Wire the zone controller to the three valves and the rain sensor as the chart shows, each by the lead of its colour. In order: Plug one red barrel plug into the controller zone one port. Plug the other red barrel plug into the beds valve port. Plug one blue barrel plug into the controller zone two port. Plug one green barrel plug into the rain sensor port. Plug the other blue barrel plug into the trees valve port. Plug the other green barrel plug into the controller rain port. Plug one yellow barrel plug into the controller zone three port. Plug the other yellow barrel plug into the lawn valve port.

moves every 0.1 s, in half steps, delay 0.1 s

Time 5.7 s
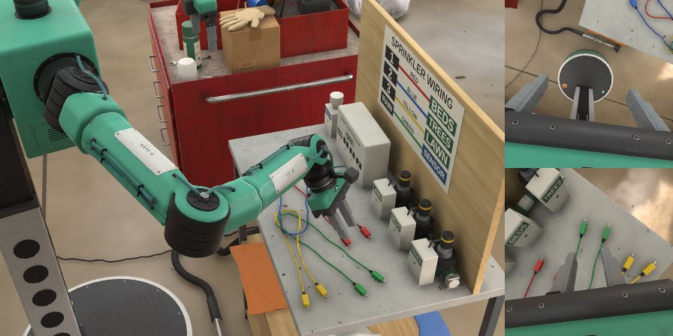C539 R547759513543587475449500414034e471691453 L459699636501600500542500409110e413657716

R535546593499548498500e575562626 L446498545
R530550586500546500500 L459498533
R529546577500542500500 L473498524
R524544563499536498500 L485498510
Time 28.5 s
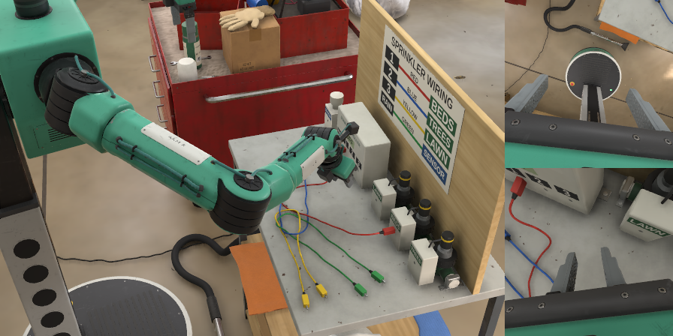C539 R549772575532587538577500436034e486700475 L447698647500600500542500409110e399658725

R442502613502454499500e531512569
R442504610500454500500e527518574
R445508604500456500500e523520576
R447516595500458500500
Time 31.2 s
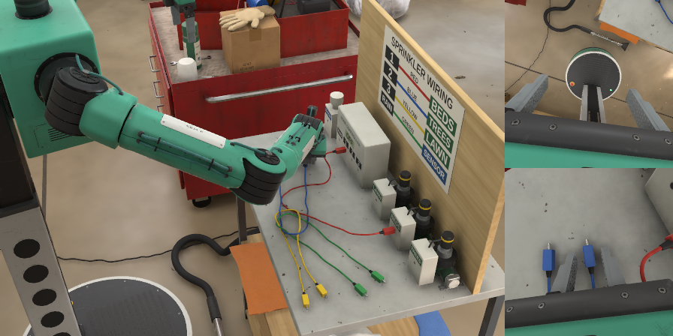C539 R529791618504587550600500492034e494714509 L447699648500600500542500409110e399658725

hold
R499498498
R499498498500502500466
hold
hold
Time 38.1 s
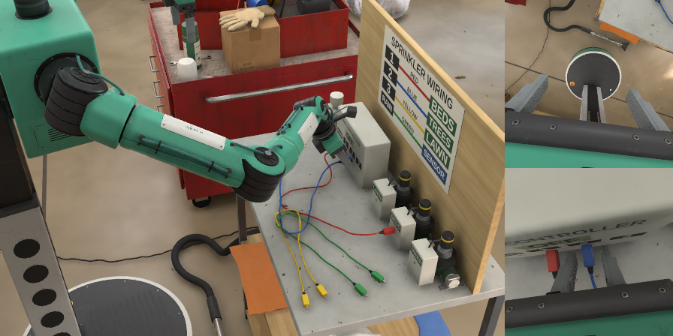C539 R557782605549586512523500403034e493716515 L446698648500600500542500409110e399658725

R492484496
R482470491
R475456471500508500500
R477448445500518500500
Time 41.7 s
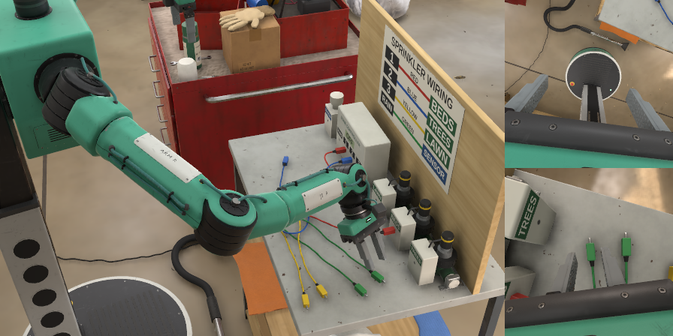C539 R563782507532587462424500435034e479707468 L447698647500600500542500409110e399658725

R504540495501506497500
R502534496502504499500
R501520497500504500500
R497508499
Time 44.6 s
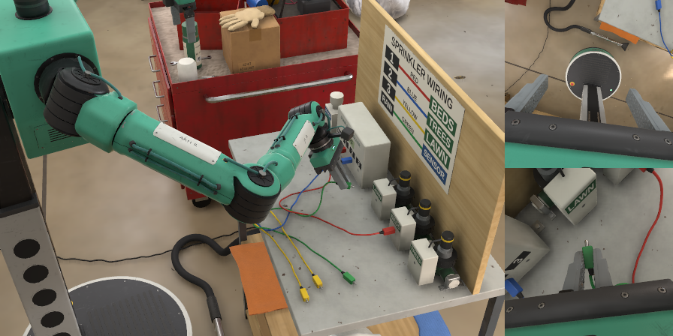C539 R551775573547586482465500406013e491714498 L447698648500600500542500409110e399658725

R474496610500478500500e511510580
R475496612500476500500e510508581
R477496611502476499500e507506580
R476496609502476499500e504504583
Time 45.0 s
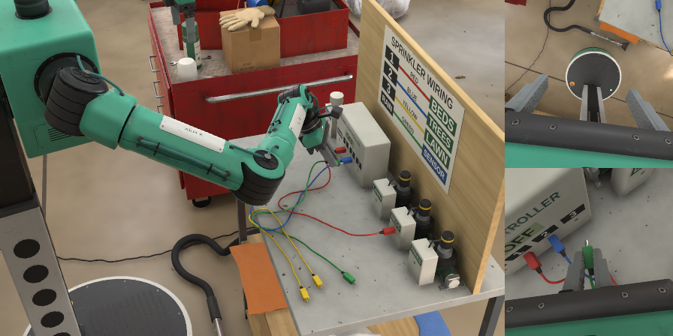C539 R547774597549586490481500402013e493716514 L447699648500600500542500409110e399658725

R473496609500476500500e500502585
R474494610500476500500e495502588
R474496610500478500500e493498588
R474496610502478499500e488496588
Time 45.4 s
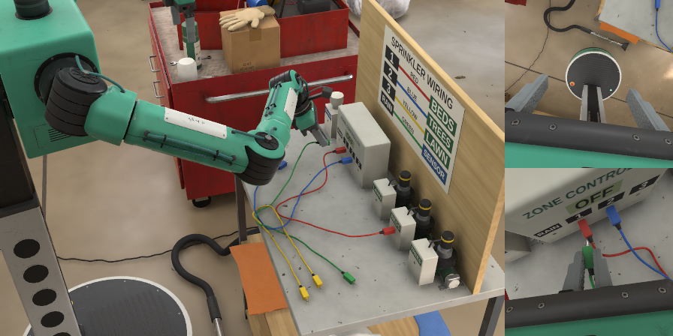C539 R542774620550587499498500400013e493717531 L447698648500600500542500409110e399658725

R475500607502476499500e485496588
R480502604502476499500
R485510591500480500500
R496522571500484500500
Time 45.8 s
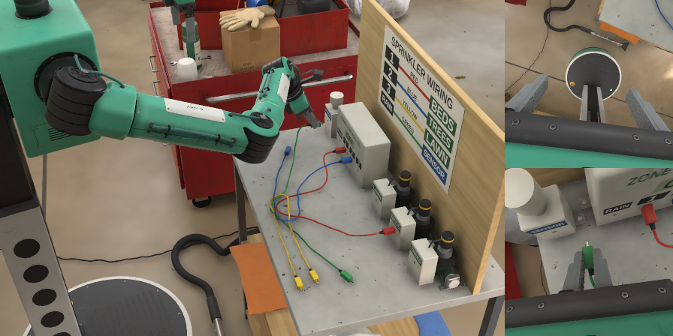C539 R538775644550586507515500401013e491716549 L446699648500600500542500409110e399658725

R503530547502488499500
R508530522502492499500
R508522504
hold
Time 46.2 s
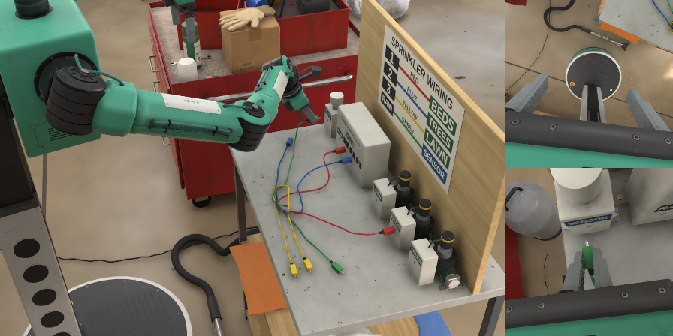C539 R538781655549586511524499403013e486717560 L446699648500600500542500409110e399658725

hold
hold
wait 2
R499498496
R500498493
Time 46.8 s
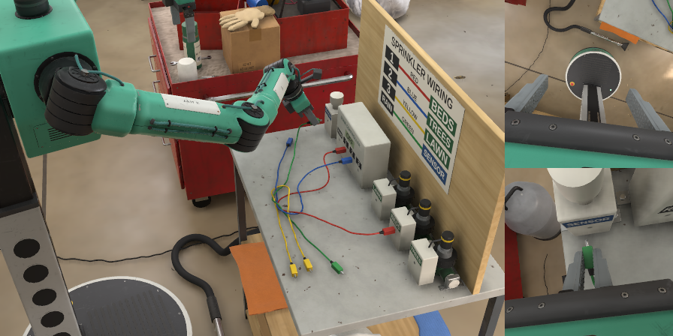C539 R539782655549586512524500403013e486718561 L446699648500600500542500409110e399658725

hold
R499498496
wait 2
R501498497
R505496497
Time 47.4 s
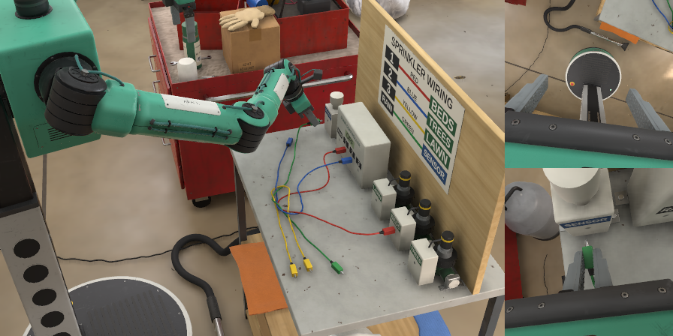C539 R539782655549586512524500403013e486718560 L446699648500600500542500409110e399658725

R507496495
R508496494
R509498496
R508498497
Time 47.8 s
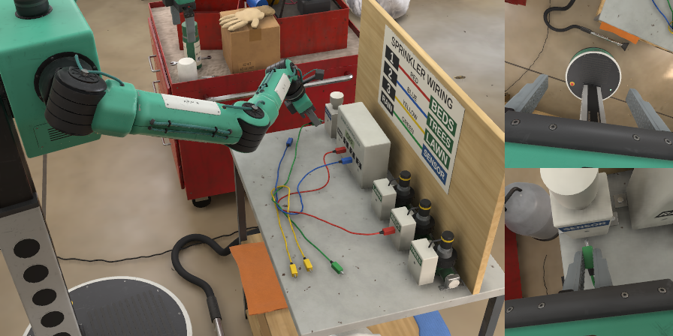C539 R540782654549586512524500403013e486717560 L446699648500600500542500409110e399658725

R507496500
R509496499
R510496500
R508498502
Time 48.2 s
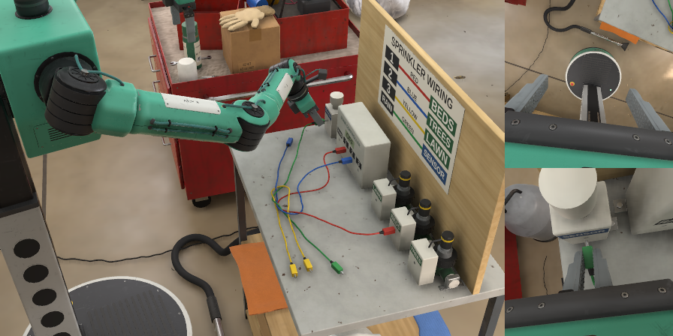C539 R543782654549586512524500403013e486717561 L446699648500600500542500409110e399658725

R510496500
R513496501
R516496501
R517498503
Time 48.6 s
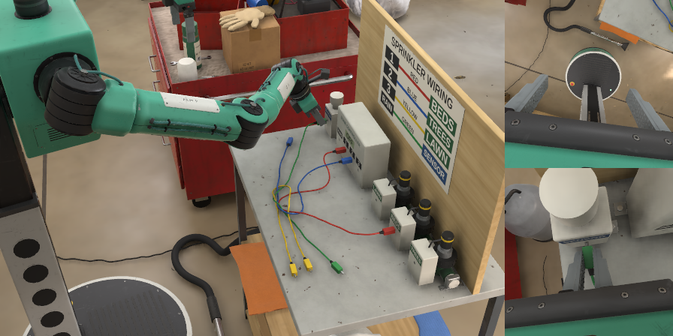C539 R544782655548587511524499403013e485716563 L446698648500600500542500409110e399658725

R519498504
R522498504
R521498502
R502500499500500500500
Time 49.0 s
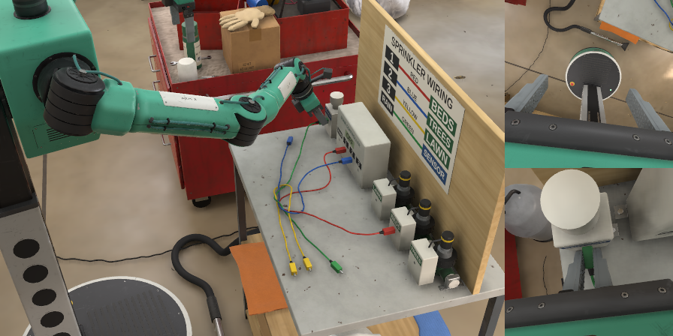C539 R545782655547587511523499403013e485716565 L446698648500600500542500409110e399658725

R502498499501500497500
hold
R502498499503498498500
hold
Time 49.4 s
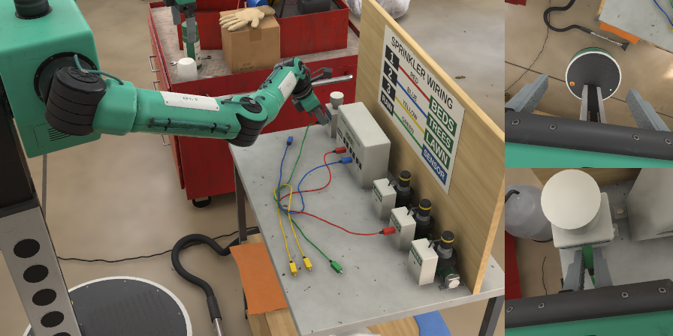C539 R545782655548587510523499403013e485716564 L447699648500600500542500409110e399658725

hold
R497498499
R494498499501498497500
R493498497
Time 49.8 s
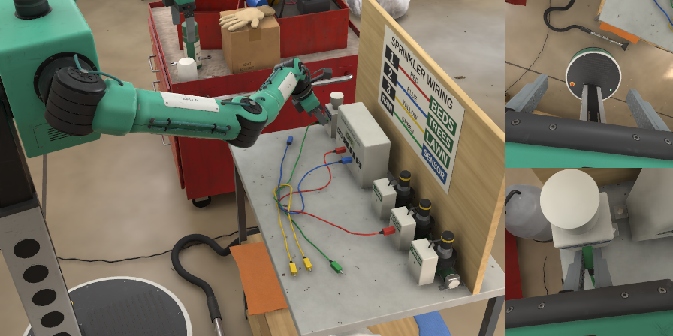C539 R545782655548587511523500403013e485716564 L446698648500600500542500409110e399658725

hold
hold
R493496497501500502521
hold
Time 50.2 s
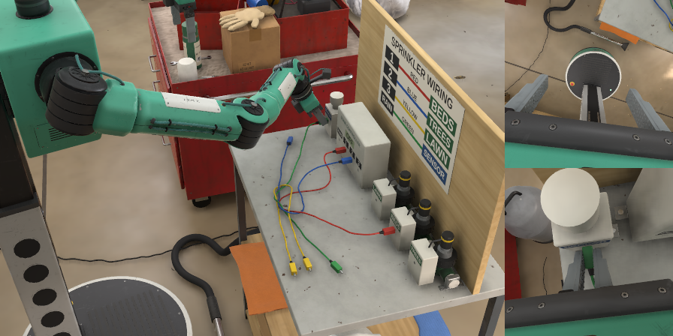C539 R545782655549586512524499403013e485717563 L447699648500600500542500409110e399658725

hold
hold
R498498497
R487486495
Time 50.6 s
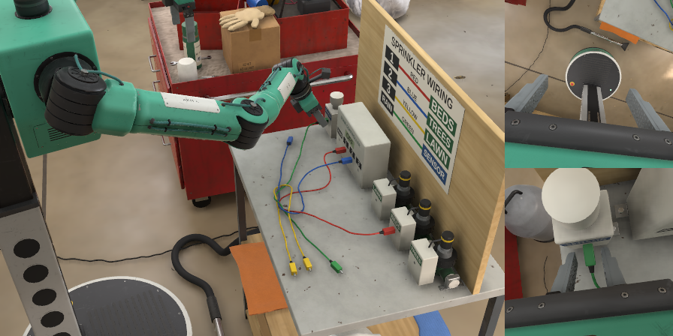C539 R544782655548587512524500403034e485717563 L446698648500600500542500409110e399658725

R475476488500498500500
R465472485500486500500
R463478485500472500500
R461486483500460500500
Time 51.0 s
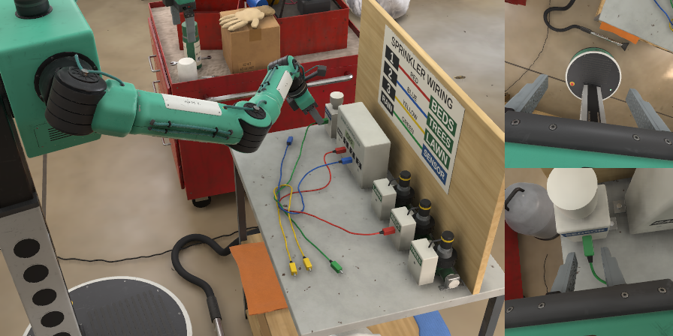C539 R540778654548587514528500404034e487717557 L446699648500600500542500409110e399658725

R460492481500452500500e520496438
R459496480501448502500
R461498478501448502500
R458504478501448502500
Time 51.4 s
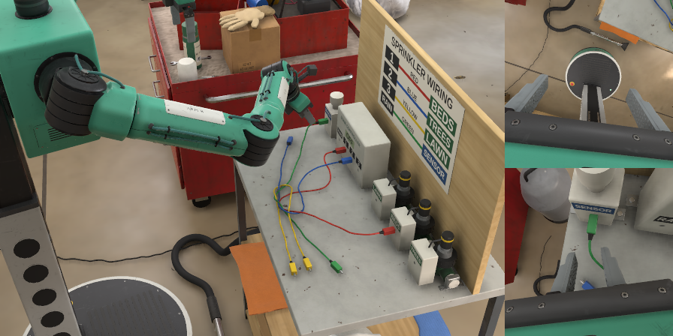C539 R532776650541586529557500418034e492716544 L446699648500600500542500409110e399658725

R458506478500448500500
R461508478500450500500
R465510481501454502500e507492464
R470512484501462502500
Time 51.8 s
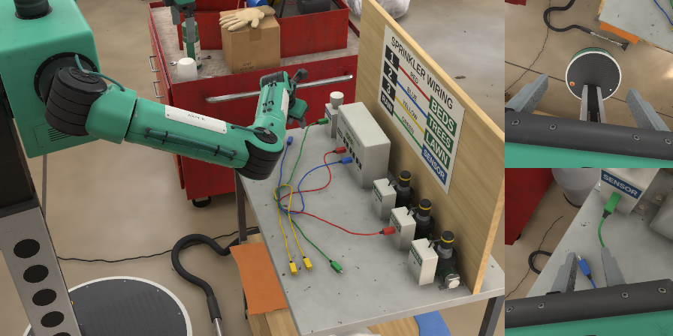C539 R524777646528586542583500445034e493717532 L446698648500600500542500409110e399658725

R475510488500470500500
R480512489500478500500
R484510491500488500500
R489506495500494500500
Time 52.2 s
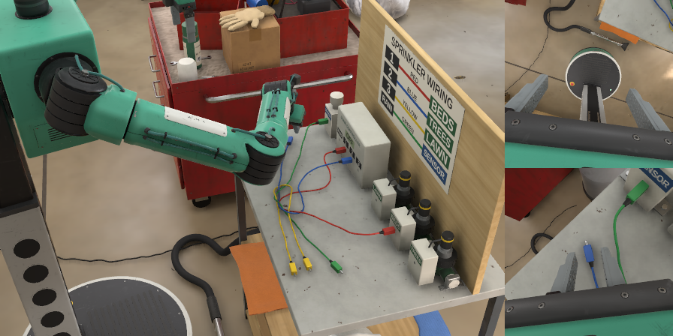C539 R519780644517586547594500465034e494716527 L447699648500600500542500409110e399658725

hold
hold
R501512502
R502526506500498500500
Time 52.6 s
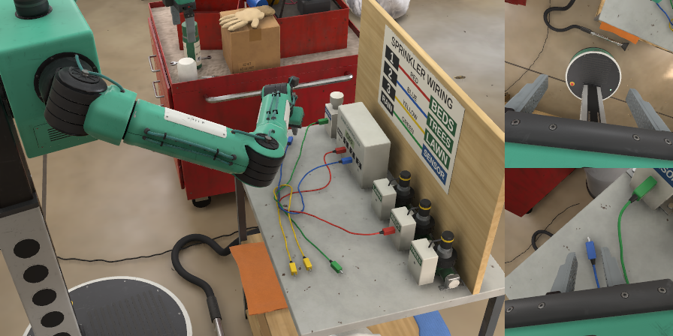C539 R518781643516586548595500468034e494716527 L447698648500600500542500409110e399658725

R501538509
R502538511500496500500
R503534505
R501522502500498500500
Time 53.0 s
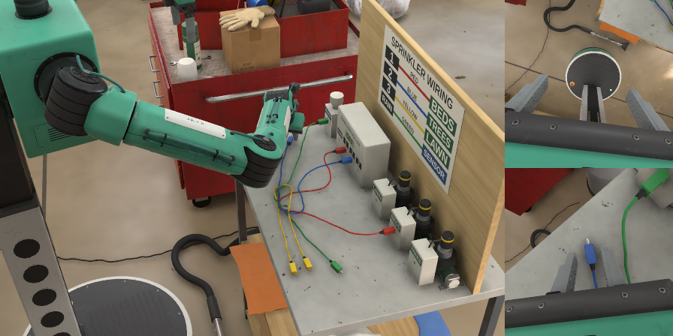C539 R519788645515587548595500470034e492719530 L447699648500600500542500409110e399658725

R499510498
hold
R497498499
hold
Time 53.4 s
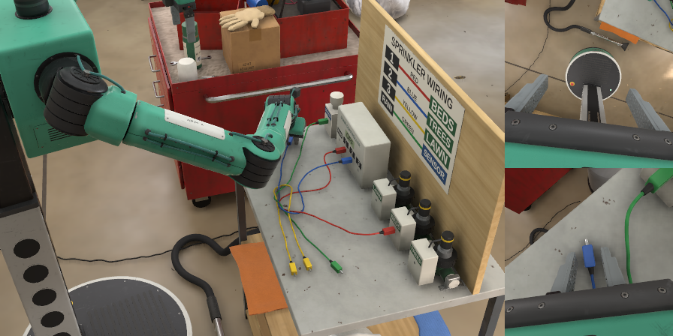C539 R519792645514587548596501470034e491721531 L446698648500600500542500409110e399658725

hold
hold
R499498498500500500466
hold
hold
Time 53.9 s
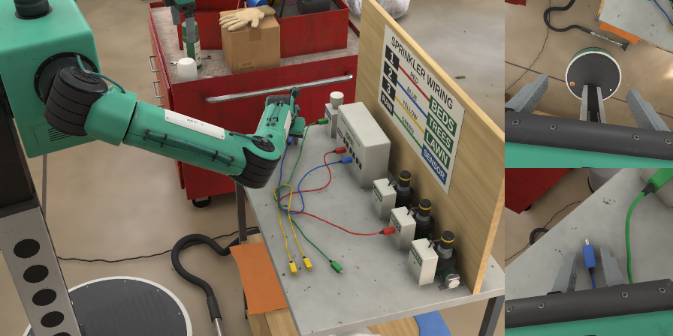C539 R519792646514587548596501470021e491721531 L447698648500600500542500409110e399658725

hold
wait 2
R499488498
R499470498
R502448489500506500500e514474488
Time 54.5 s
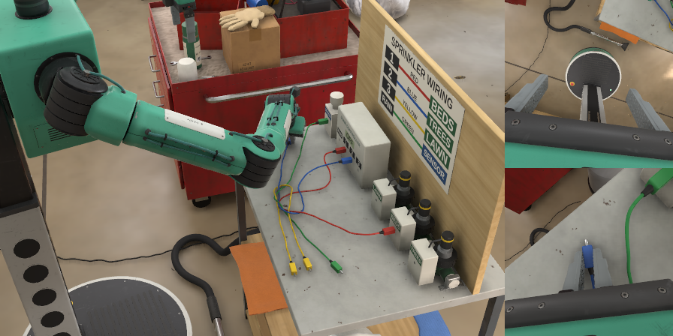C539 R519791646514587548596501470013e491721531 L447699648500600500542500409110e399658725

R506428477500512500500
R514428454500516500500
R527444426500518500500
R533468404500520500500
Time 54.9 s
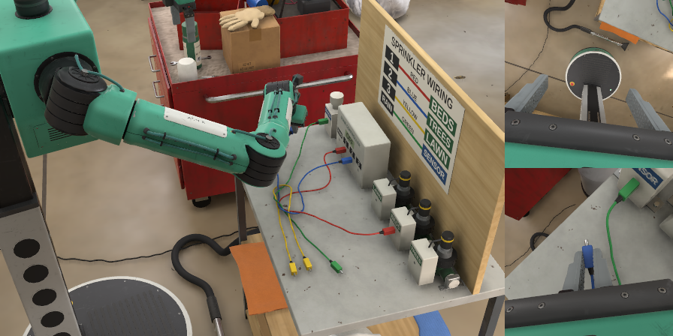C539 R521777639519587546592500462013e494715525 L446699648500600500542500409110e399658725

R537484395500520500500e499484413
R535496393500520500500e493484412
R535498393500520500500
R537498392498522501500
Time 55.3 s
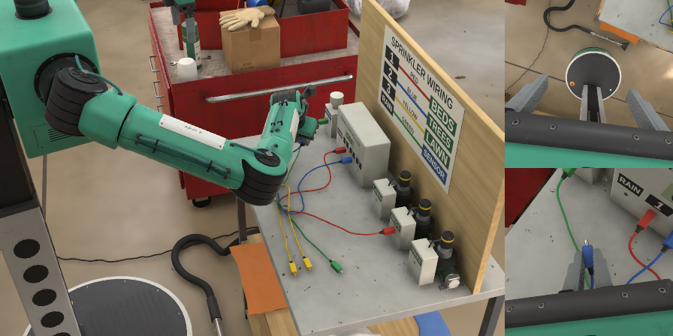C539 R529774617526586543586500449013e494711507 L447698648500600500542500409110e399658725

R537500392498522501500
R537498392500520500500
R535498393500520500500e478478425
R535498393500520500500
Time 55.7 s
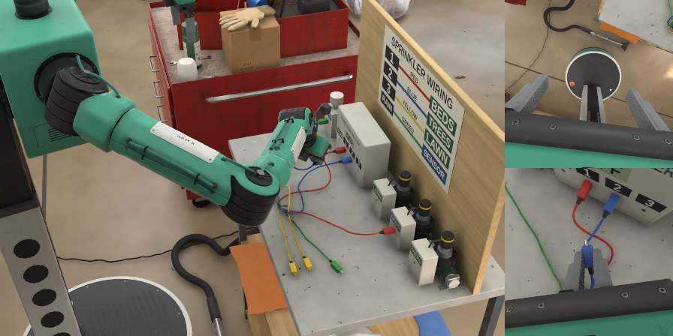C539 R537774594532587539577500436013e490709489 L447698648500600500542500409110e399658725

R537496395500520500500
R535498393500520500500
R535498393499522498500
R535498393499522498500
